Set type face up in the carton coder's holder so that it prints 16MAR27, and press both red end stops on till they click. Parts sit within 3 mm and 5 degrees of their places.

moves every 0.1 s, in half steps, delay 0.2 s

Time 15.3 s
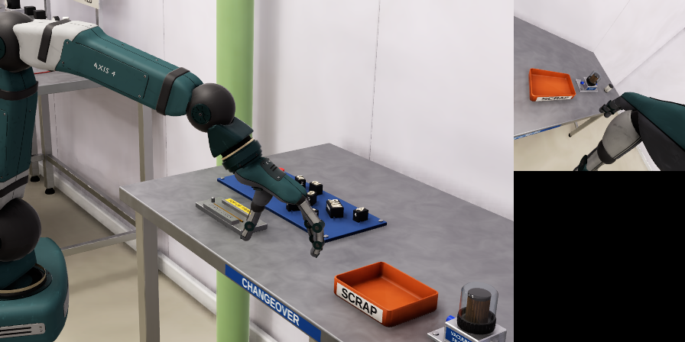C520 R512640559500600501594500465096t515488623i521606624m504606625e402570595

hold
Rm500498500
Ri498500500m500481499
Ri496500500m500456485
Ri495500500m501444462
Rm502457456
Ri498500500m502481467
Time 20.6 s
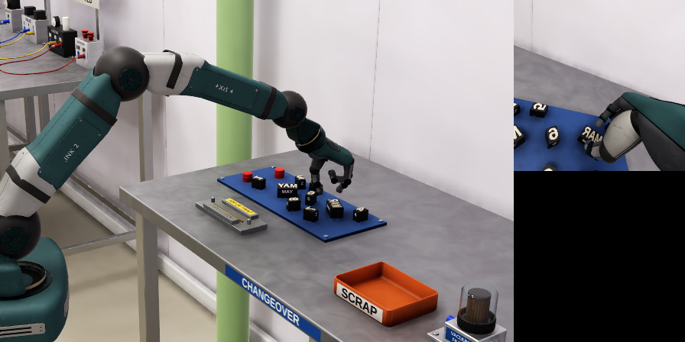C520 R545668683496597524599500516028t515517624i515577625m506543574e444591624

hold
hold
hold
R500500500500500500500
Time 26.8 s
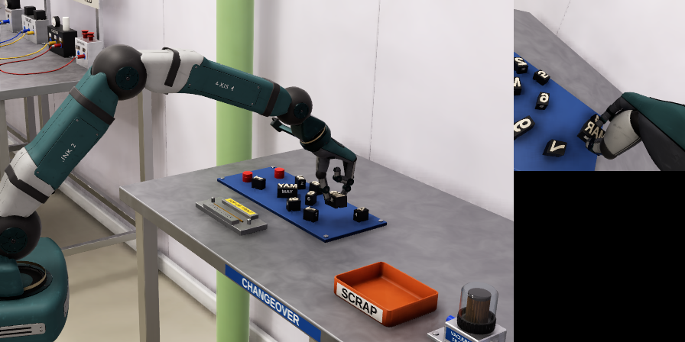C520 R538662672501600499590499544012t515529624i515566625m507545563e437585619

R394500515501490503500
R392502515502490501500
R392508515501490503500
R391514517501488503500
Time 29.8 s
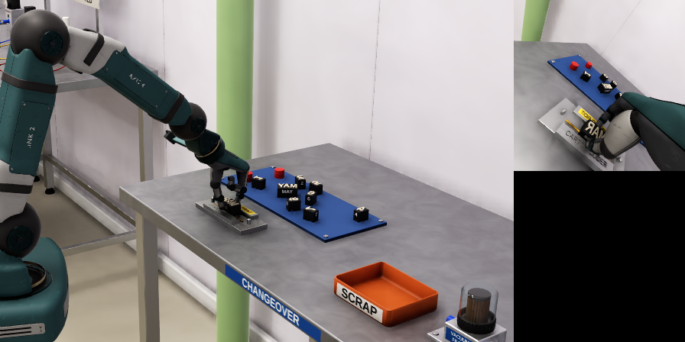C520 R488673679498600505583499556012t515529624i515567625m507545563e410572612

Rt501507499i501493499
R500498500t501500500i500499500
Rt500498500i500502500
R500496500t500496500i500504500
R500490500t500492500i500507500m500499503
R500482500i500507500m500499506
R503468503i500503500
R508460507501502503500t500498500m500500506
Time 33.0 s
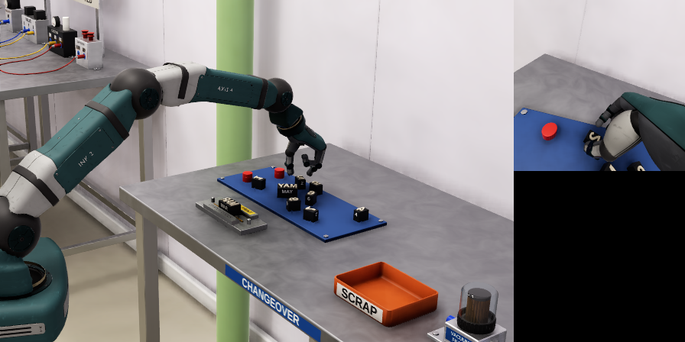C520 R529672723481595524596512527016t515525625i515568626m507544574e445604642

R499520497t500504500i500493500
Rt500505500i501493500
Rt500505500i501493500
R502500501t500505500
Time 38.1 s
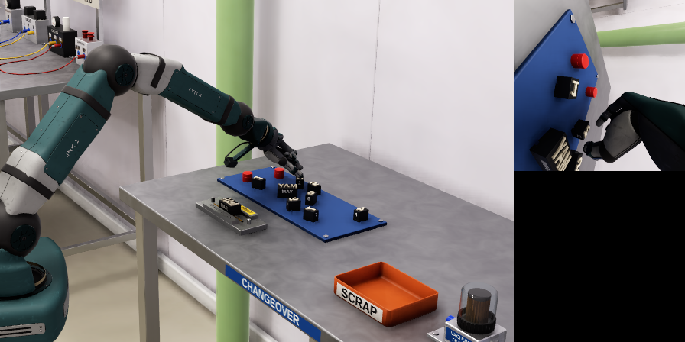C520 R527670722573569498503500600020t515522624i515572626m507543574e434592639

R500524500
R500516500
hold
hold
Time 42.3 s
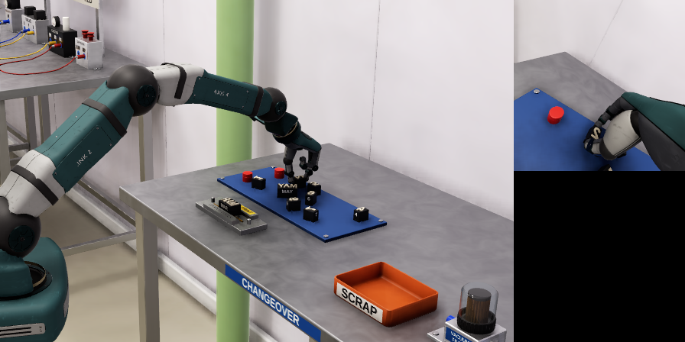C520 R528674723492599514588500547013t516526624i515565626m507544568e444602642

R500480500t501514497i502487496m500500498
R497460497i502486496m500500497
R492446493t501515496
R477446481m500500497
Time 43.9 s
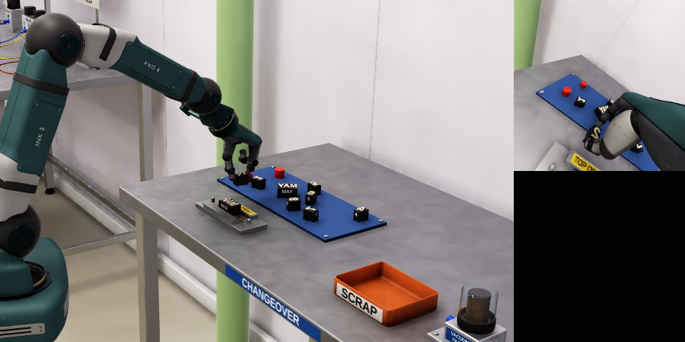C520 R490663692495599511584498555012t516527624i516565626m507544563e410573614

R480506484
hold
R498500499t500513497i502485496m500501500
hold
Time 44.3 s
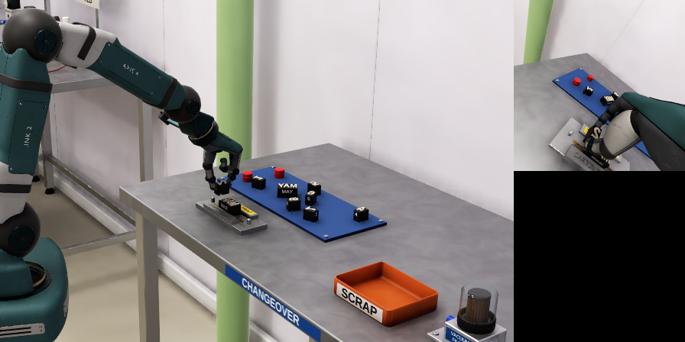C520 R484665687495599510583499556012t516528624i516565626m507544563e406571611

hold
hold
R500508500498496499500
R498514499499496497500
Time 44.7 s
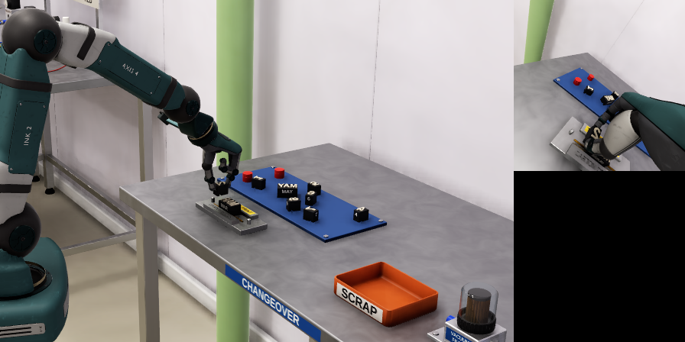C520 R483665687495599509583499556013t516527625i516564626m507545563e406571611

R498518499499496497500
R500518500
R501518498
R503516499
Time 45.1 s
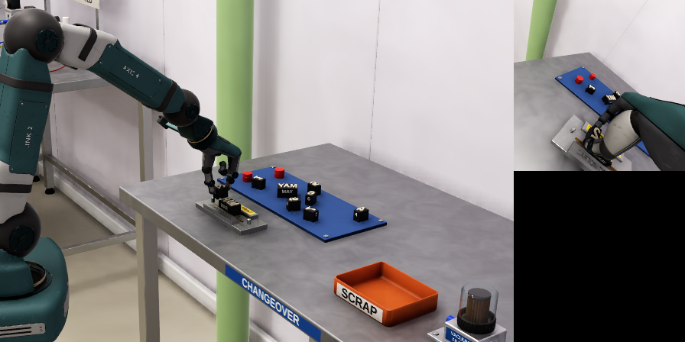C520 R483668687496600508582499558013t516527625i516564626m507545563e408572612

R501512498
R501512498
R501508498
R501506496500502500500
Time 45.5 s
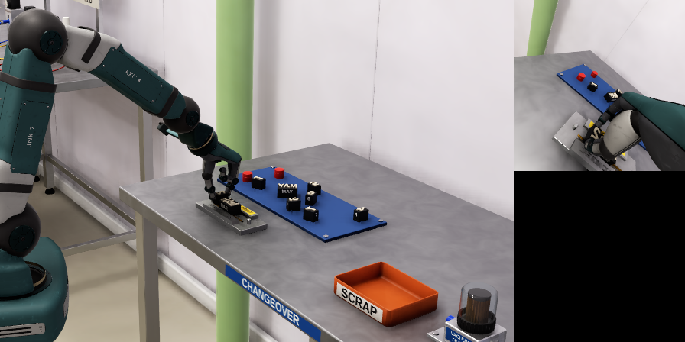C520 R484671686496600508582498558013t516527625i516564626m507545563e409572613

R502504494
R502504494
R501504496
R501506498
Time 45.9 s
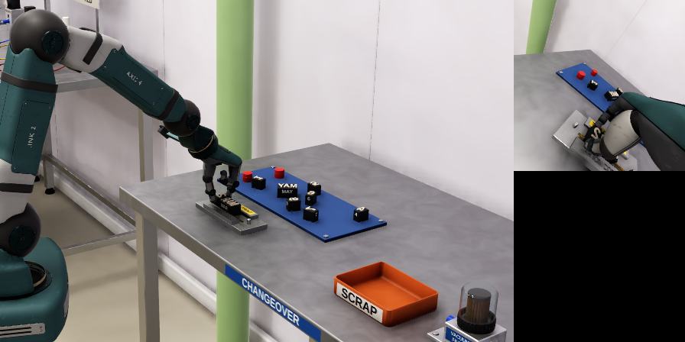C520 R484672686496600508582498557013t516527625i516565626m507545563e409572613

hold
hold
hold
hold
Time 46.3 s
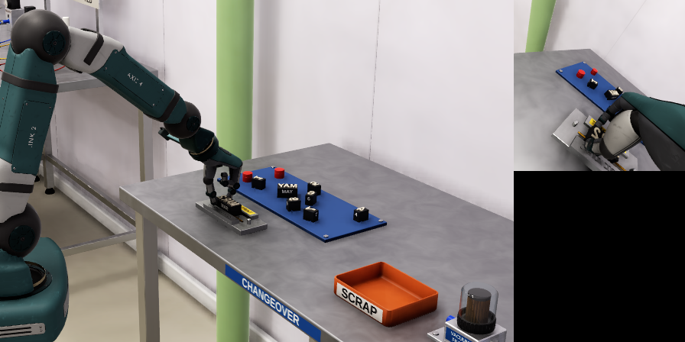C520 R484673686496600508582498557013t516527625i516565626m507545563e409572613

hold
R498500499t500507498i501493498
R498498499t499500500i500499500
Rt500498500i500502500
R500496500t500495500i500503500
R500490500t500491500i500509499m500499503
R500482500i500509499m500499507
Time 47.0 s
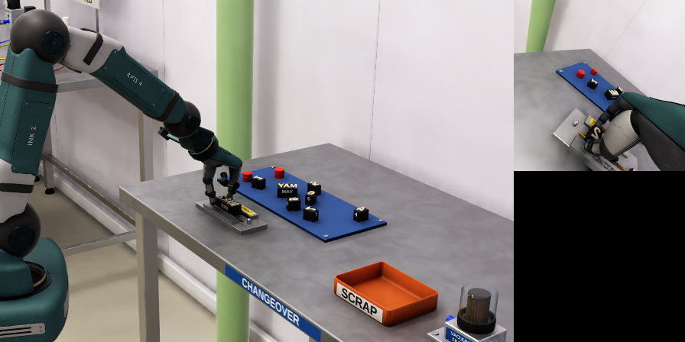C520 R484672686496600508582498557016t516525625i515568626m507545563e409572613

R504470500t500497500i500505499m499498507
R513462499498498499500t499500500m499499507
R534466496493496497500i500499500m499500505
R555480491486492497500
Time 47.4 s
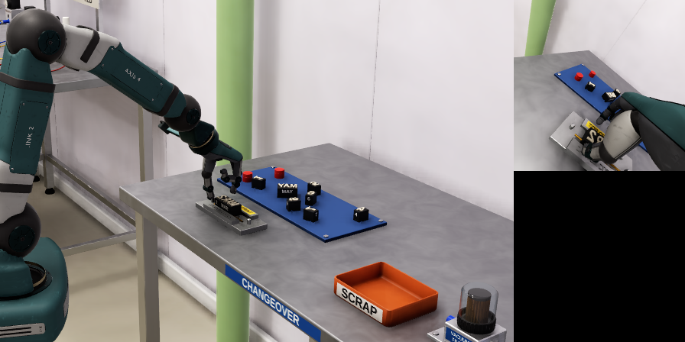C520 R486666685497600507582499558025t516519625i515575625m506543571e408572611

R578492487482490496500
R594500484481488495500
R601502481479484494500i500499500
R604502479478482496500
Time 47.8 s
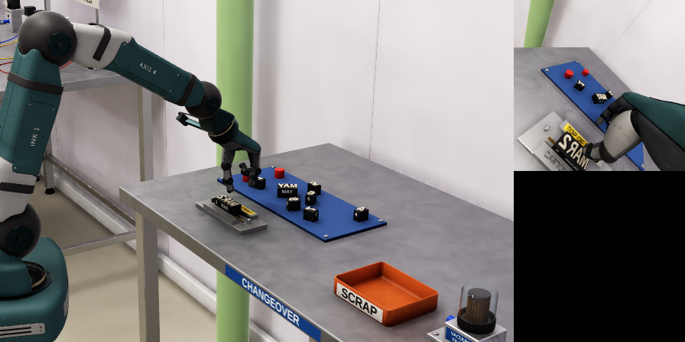C520 R502664682499600494577504563025t515519625i515575625m506544574e415574615

R604506479478482496500
R601514481480482497500m500500501
R590520483482482497500
R574518485485486499500
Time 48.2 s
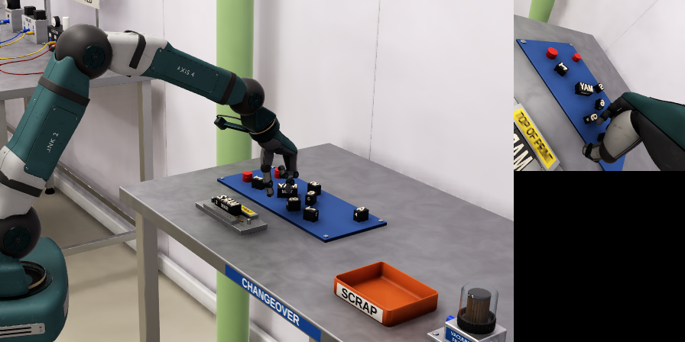C520 R520666678503598480569512571025t515519625i515574625m506544574e430582622

R549512489492490499500
R526508493496496499500
R510504497499498497500
hold
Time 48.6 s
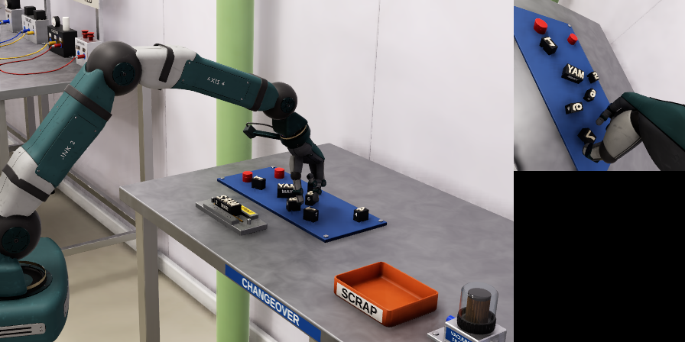C520 R531669676504596473564518575024t515519625i516574625m506543574e439588624

R501500498
hold
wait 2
R499506497t500506500i500496500
R500512496
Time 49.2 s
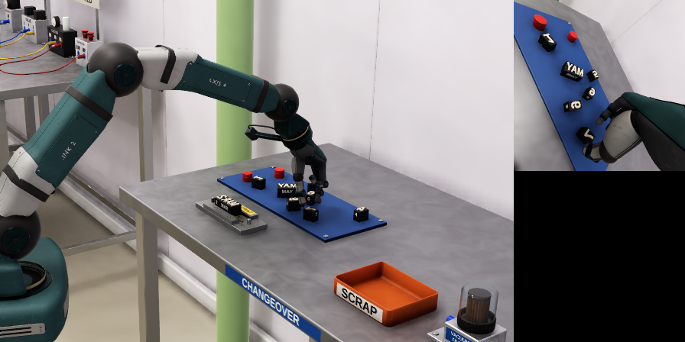C520 R532669676505596473564517575024t515519625i516574625m506543574e439588624

R500522496i500496500
R501526496t500505500i499496500
R501524498500502500500t500505500i499496500
R500518500t500505500i500495500
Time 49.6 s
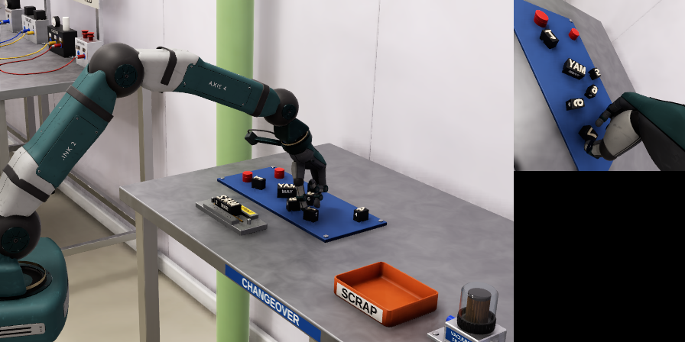C520 R532673675505596473564517575015t515526625i515569625m506543574e440589624

R500512500t500505500i500495500
Rt500505500i500495500
Rt500505500i500495500
Rt500505500i501494500
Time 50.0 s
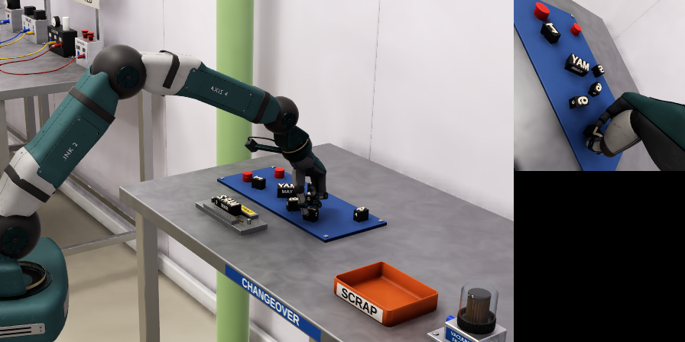C520 R532675675505596473565517574007t515532625i515564626m506543574e441589625

Rt500502499i500497499
R500502500501502503500t500506498i501494498m500500498
R501502498506516507500t501507497i501494497m500500497
R503500497511530511500t501509498i501493498
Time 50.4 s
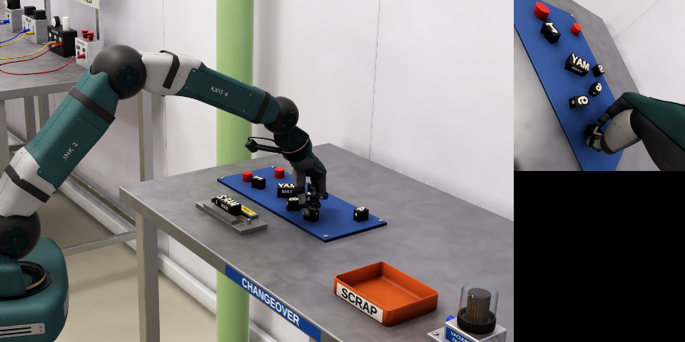C520 R532675675504596474566518573005t515533625i515562625m506544574e441589625

R506500496516544515500m500500497
R506500496520552516500t501507498m500500497
R504500495522556515500i501492498m500500497
R505502493525558514500
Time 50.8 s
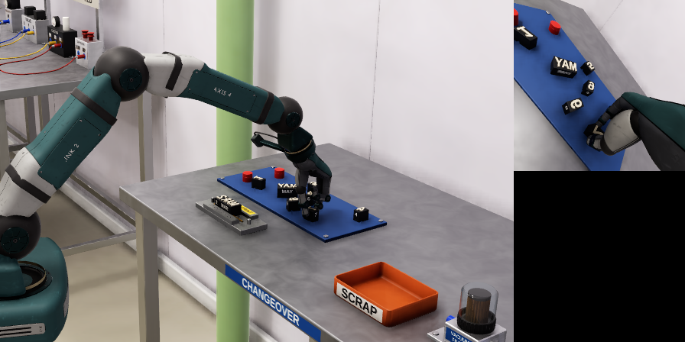C520 R532675675489598485582517555005t515534625i516563625m506544570e442590624

R503502493525558512500m500500497
R501502492527556508500
R501502492528556506500
R499502491530554505500m500500497
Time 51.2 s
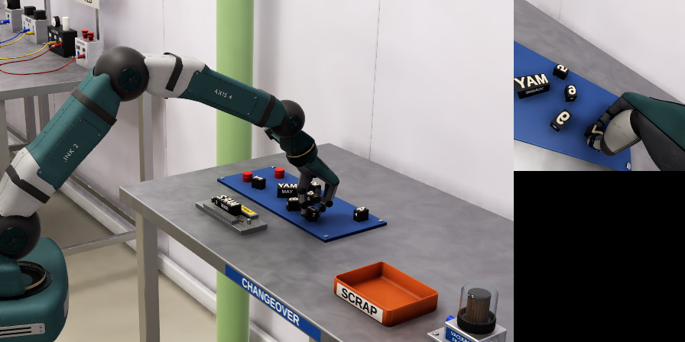C520 R532675674481597513597517517005t515533624i516562625m506544567e441589623

R499504491533554502500
R497504492535552498500
R497504492538548495500
R495504492540546491500
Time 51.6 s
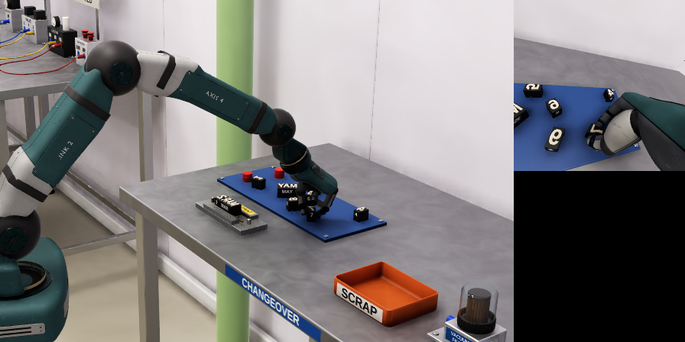C520 R532676674488592539598517488004t516533624i516562625m506544564e438585620

R495504492538538489500
R496504494534530489500
R499502497522518493500
R499502497
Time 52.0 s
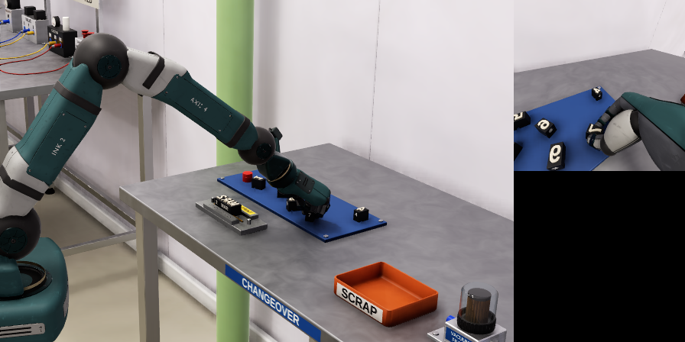C520 R532676674510577564592517465001t516536624i516559625m506544564e434582618

hold
hold
R500500500t500505499i500497499
R500498500t500502500i500499500
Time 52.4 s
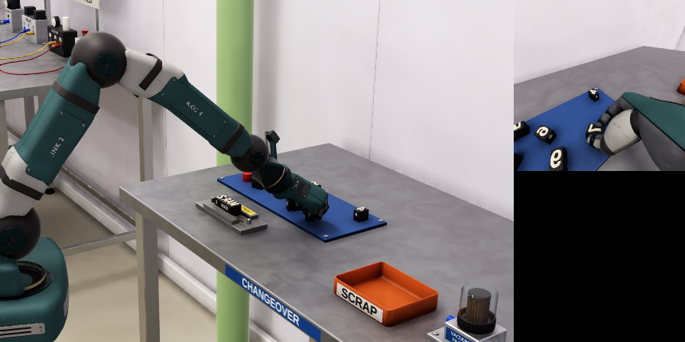C520 R532676674511575565592517464003t516535624i516560625m506544564e433582617

Rt500499500i500501500
R500496500t500498500i500502500
R500492500t500496499i500503499
R500484500498498499500t500482500i500517500m500499503
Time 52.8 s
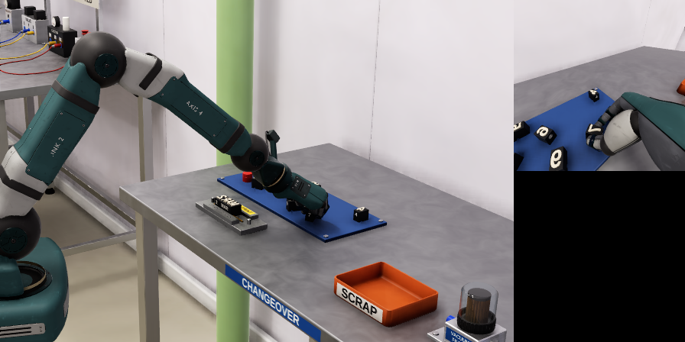C520 R532675674511576564592517464007t516532624i516563625m506544564e433582617

R500472500493492495500t500480500i500519500m500499507
R501464503486484491500t500486500i500512500m500499507
R500472504474470484500m500500506
R500484506464456478500m500501504
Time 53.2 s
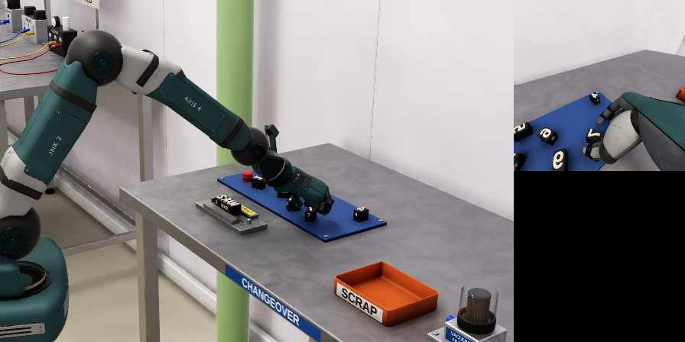C520 R532670674509579560595511470032t515514624i516580625m506543571e431581616

R500494506454446474500
R497496507449442470500
R496496509448440468500t500501500
R495498509448440468500
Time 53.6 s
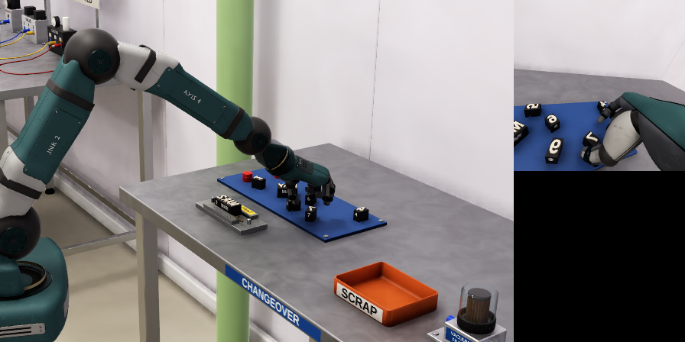C520 R532669674507592537600491503033t515514624i516579625m506544574e431580617

R495498509448440468500
R493500508449440466500
R493500508447440465500
R491502507447442465500
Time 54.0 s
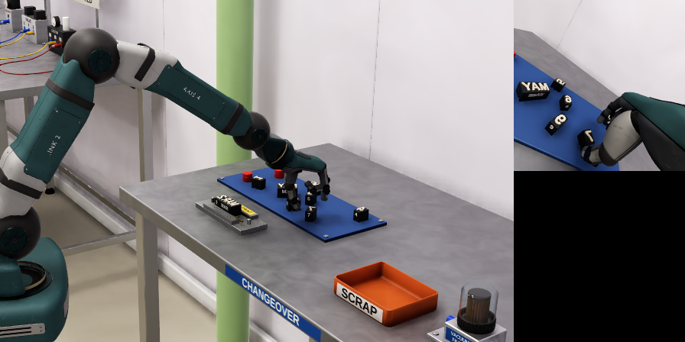C520 R531669674523597503581479554032t516515624i516579625m506544574e430580618

R491504507448442463500
R492504505450444464500
R492502503454450468500
R492504503461460474500
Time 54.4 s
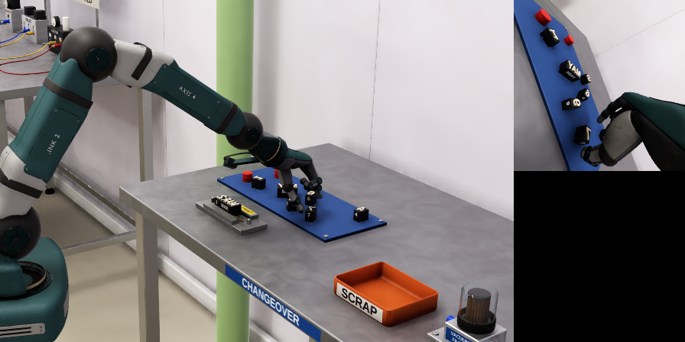C520 R531669674546587485552487584032t516515624i516579625m506544574e428580619

R496502500475474482500
R498502499486486491500
R500500500
hold
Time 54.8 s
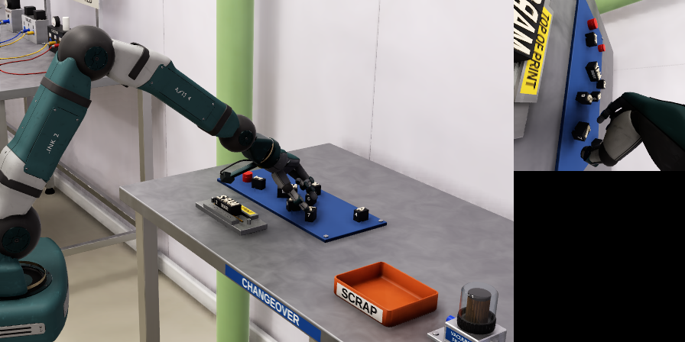C520 R530669674562576479532500595032t516515624i516579625m506544574e428580619

hold
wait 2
R499504502502502505500t500505500i500496500
R501510503503506508500
R501516503503506508500i500496500
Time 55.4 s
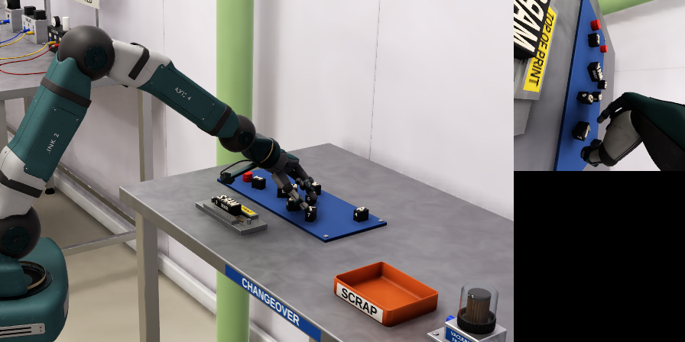C520 R530669675561577479532500595031t516515624i516579625m506544574e428580619

R501518503502504507500t499504500i499496500
R501516503i499496500
R500512500t500503500
R500508500t500503500i500496500
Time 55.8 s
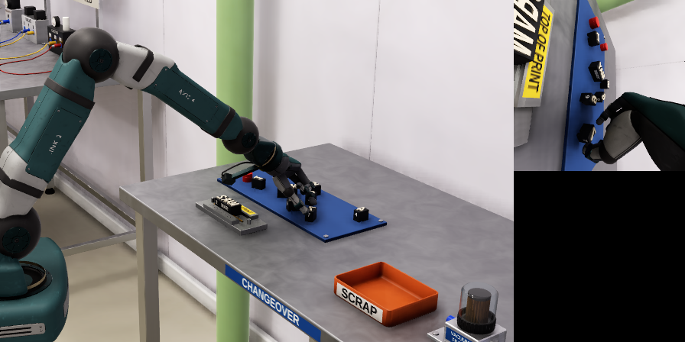C520 R531673675556580479535500594022t515521624i515573625m506544574e430581620

Rt500504500i500496500
Ri500496500
Rt500504500i500496500
Rt500504500i500496500
